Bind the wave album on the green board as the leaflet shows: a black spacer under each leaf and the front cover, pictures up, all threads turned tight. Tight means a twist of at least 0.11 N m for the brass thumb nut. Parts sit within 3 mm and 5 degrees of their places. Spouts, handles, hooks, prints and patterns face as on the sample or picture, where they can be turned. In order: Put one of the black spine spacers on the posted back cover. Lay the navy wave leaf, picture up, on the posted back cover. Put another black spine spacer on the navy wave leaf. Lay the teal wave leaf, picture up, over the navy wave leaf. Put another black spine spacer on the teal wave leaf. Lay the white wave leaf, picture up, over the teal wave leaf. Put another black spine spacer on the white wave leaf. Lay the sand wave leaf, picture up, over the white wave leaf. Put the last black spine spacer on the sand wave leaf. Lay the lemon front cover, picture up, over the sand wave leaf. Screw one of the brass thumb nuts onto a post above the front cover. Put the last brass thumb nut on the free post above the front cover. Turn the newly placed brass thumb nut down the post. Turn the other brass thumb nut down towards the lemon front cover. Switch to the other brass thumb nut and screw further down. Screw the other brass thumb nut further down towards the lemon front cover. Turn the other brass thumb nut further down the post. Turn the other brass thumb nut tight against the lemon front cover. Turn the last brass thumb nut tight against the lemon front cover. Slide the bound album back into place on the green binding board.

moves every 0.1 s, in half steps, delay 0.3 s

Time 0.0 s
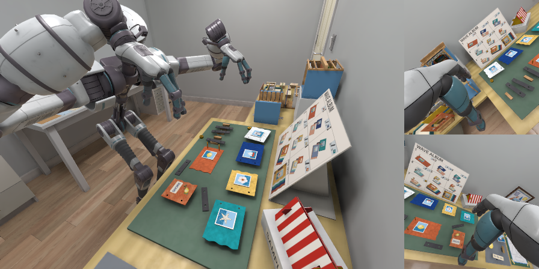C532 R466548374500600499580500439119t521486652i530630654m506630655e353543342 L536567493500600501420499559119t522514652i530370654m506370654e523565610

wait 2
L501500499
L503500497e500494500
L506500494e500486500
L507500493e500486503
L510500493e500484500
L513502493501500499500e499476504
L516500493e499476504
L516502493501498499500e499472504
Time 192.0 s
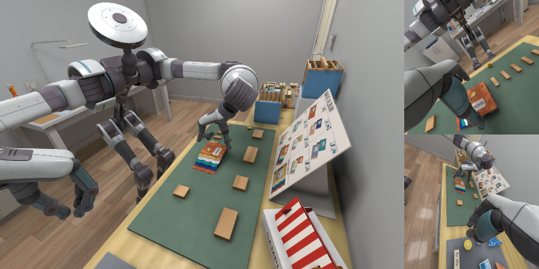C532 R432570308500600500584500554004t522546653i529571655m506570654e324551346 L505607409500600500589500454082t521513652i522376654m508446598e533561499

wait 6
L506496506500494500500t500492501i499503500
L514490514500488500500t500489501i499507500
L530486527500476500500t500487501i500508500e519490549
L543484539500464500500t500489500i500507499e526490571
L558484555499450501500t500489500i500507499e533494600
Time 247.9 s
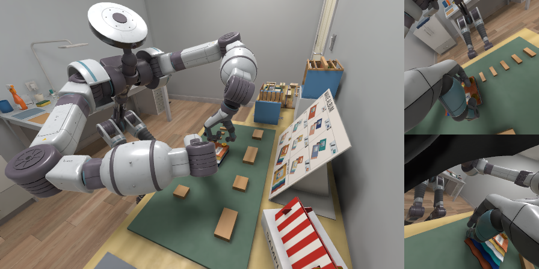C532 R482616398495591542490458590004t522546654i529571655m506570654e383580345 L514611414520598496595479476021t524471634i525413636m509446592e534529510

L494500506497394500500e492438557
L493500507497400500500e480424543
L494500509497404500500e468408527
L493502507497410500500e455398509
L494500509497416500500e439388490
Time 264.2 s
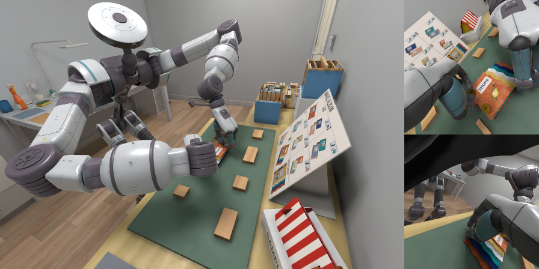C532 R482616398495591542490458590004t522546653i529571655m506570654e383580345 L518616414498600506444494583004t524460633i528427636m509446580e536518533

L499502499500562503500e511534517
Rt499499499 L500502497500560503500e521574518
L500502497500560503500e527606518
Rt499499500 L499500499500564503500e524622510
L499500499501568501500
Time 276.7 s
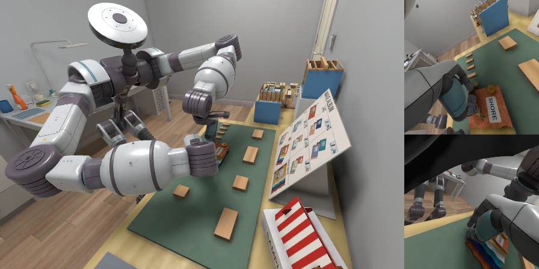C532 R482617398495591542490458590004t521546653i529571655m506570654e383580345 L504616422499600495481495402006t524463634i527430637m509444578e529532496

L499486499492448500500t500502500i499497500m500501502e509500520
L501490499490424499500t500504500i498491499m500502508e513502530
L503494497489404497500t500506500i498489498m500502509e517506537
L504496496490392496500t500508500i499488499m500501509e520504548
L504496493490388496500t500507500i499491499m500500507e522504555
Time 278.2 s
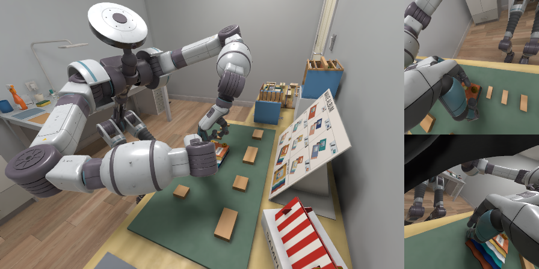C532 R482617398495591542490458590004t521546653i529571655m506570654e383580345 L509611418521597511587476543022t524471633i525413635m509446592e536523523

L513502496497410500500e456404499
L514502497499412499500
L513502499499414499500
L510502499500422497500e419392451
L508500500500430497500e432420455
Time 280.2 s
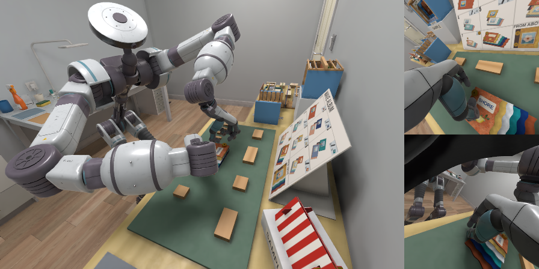C532 R483616398495591542490458590004t521546653i529571655m506570654e383580345 L516612415489599492416487448022t524471633i525413635m509446592e527512507

L499502499507480499500
L500500500
hold
L499500501500500500500
L501504499t500497500i500503501
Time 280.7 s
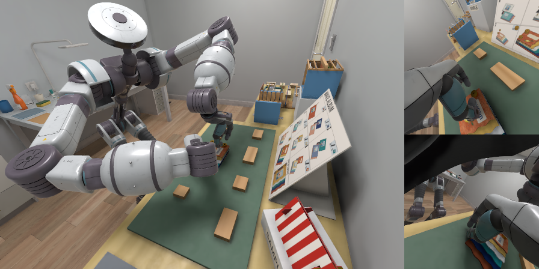C532 R482617398495591542490458590004t521546653i529571655m506570654e383580345 L516613415497600495449495414022t524471633i525413635m509446592e523515494

L506510497t500496500i500505501
L507516496t500496500
L504516499t500497500i501506500
L501512499t500498500i501506500
L500506500t500498500i501506500
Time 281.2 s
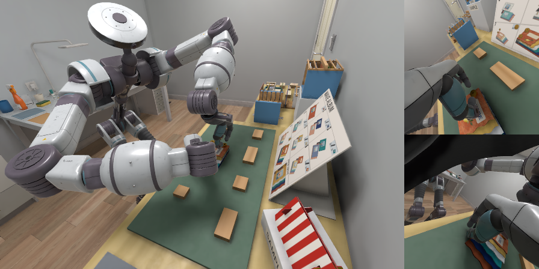C532 R482616398495591542490458590004t521546653i529571655m506570654e383580345 L517614415497600496449495414017t524468633i525416636m509446592e523516493

Lt500497500i501506500
Lt500497500i500506500
Lt500496500i500506500
Lt500501499i500501499
L500500500500514500500t501493496i502508495m500500498
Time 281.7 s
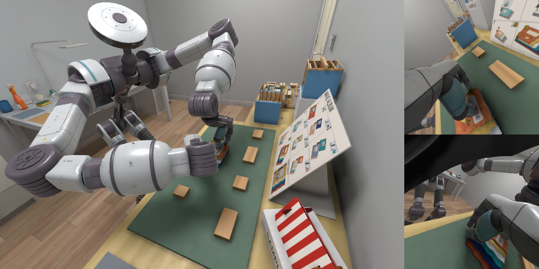C532 R482616398495591542490458590004t521546653i529571655m506570654e383580345 L517616414497600496449495414009t524464634i527425636m509446592e523517492

L500500500500534500500t502484492i503515490m500500496
L501500501500562500500t502479490i504519488e506478528
L503500500500588500500m500500496
L503500500500604500500t502479491i505521488m500500496
L503500500499608501500m500500496e540510585
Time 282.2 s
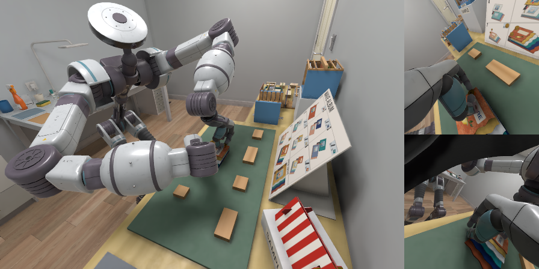C532 R482617398495591542490458590004t521546653i529571655m506570654e383580345 L517616414497600496436495423005t525462632i527427635m509446590e523517494

L506500500497610500500m500500496
L506500500497610500500t501480490i505522486m500500496
L504500499499610501500e533508606
L503500497499610501500m500500497e527510603
L500500497499604501500
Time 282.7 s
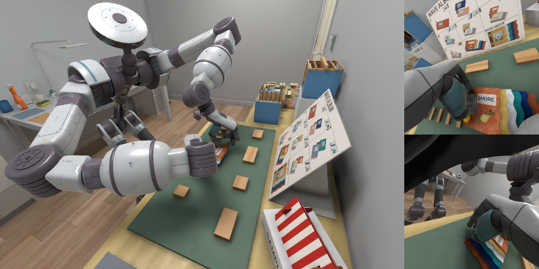C532 R482617398495591542490458590004t521546653i529571655m506570654e383580345 L518616414495600501400495504005t525461633i527427636m509446584e530515510

L501502499499598501500m500499498e520520585
L501502499497590503500
L501502499497580503500e509512551
L501502499497570503500
L500502497500564503500
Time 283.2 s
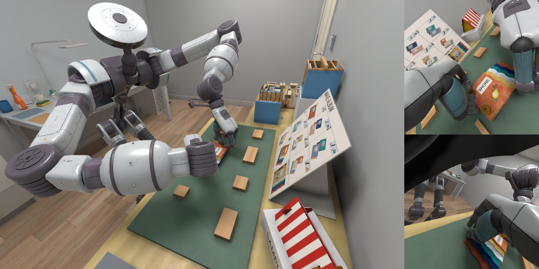C532 R482617398495591542490458590004t521546653i529571655m506570654e383580345 L518616414498600506442494581005t525461633i527427636m509445580e536518532

L500500497500562503500
L500500497500562503500e520566520
L499500499500562503500e527602521
L500500500500562503500e526624514
L499500499500566503500
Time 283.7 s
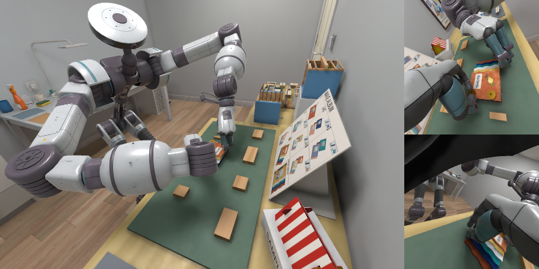C532 R482616398495591542490458590004t521546653i529571655m506570654e383580345 L518616413501600506498494600005t525461633i527428636m509445579e537521540

L499502499500572503500
L497500497501580501500
L496500499501588501500
L493500499501596501500e493540422
L494500500501604501500
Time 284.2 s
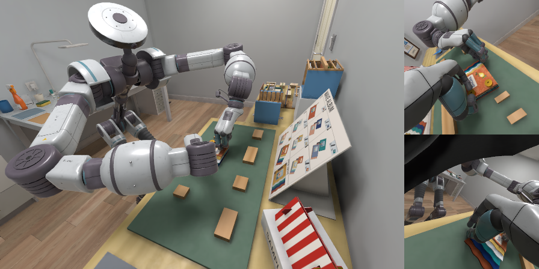C532 R482616398495591542490458590004t521546653i529571655m506570654e383580345 L518616413503600504554495584005t525461633i527428636m509445579e542545541

L494500500501608499500e482516398
L494502500501610499500
L494502500504610499500e473486397
Rt500497501 L494504503504612499500t496480490i505522485m500499499e468474398
L496504504503612497500e468472410
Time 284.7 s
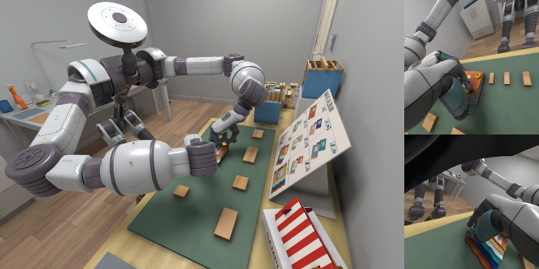C532 R482617398495591542490458590002t522548653i529571655m506571654e383580346 L517616413505600499599495513005t529462633i527428636m509445579e540556523

Rt500496501 L496504504503612497500e466446418
L499504504503610497500e464416431
L500502503503610494500t498479490i505523486e461400439
Rt499500500 L501498504501606496500t503485493i503514493e472430461
Rt500501500 L501498504501588496500e483458480
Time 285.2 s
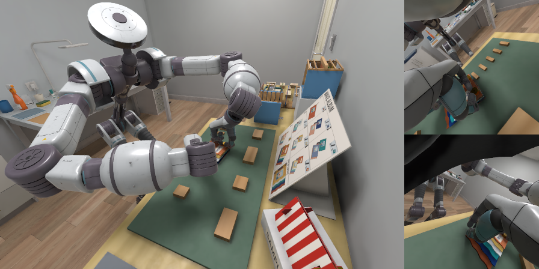C532 R482616398495591542490458590004t522546653i529571655m506571654e383580345 L515616413502600495567495426001t524459633i527431634m509444578e534551501

L504498504501562496500t503483492i503515492
L501500501501532496500t503481491i503515491
Lt503480490
L500500500500502500500t504480490
L500500500500500500500t503482490i503514490m500500499
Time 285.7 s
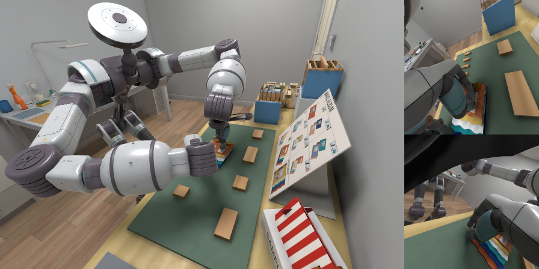C532 R482617398495591542490458590005t521545654i529571655m506571654e383580345 L516616414499600495499495400000t524453631i529439633m509444578e529536493

Lt502488494i502509494m500499497
L500500500500500500500t502493496i502505497
Lt501496497i501501498m500499497
Lt501500499i500498500m500499497
L500498500t500503500i499496501m500500499
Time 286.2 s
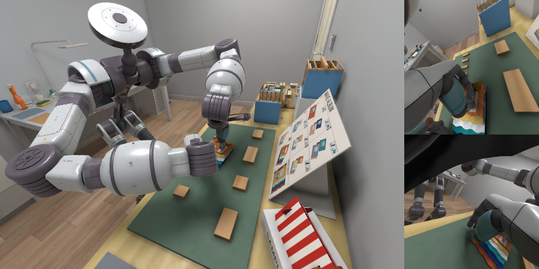C532 R482616398495591542490458590005t521545654i529571655m506571654e383580345 L515616414500600495497495400000t523452632i528438634m509443576e528536493

L500496500t500510501i499488502m500502506e496486496
L500492500500494500500t500518501i498478502m500502511e491470494
L500488500500486500500t500518503i496478501m500501513e490468496
L500484500497472500500t500512502i497487500m500500508e497480503
L499486501493458499500t500504500m500500507e507496516
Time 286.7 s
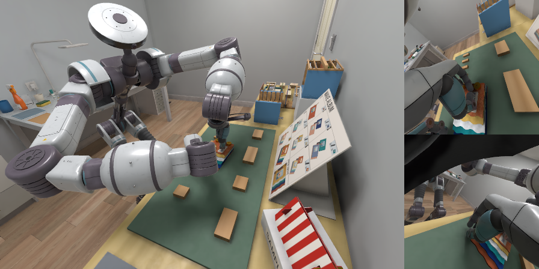C532 R482617398495591542490458590005t521545654i529571655m506571654e383580345 L516616414499600495497495400001t523458632i529429635m509444578e528535493

L499488501490436499500m500501506e514502528
L497492500489412497500t501499499e519504538
L496494499490396496500i500501500e521502547
L494496500491388494500
L494494500491388492500
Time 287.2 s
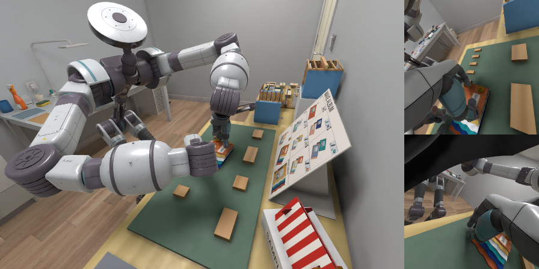C532 R482617398495591542490458590005t521545654i529571655m506571654e383580346 L515612414504599490534490407023t523472634i525412636m509446592e528530495

L493498501493388490500t500499500e524496569
L494496500494388492500e519480572
L493498501496388496500e513470566
L493498501499388499500
L494498503497388500500e503456562
